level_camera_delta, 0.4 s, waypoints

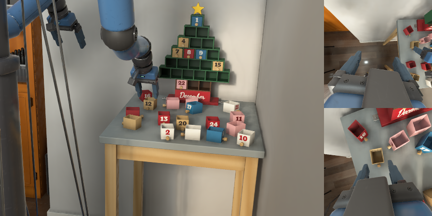R -39 428 1560, 13 88 45, 96 0 -27, 56. L -336 246 1578, 19 87 46, 92 0 -38, 94. Base. Camera 1259, 1 30 95, 100 -4 0

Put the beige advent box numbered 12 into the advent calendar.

R502544508 L500500500
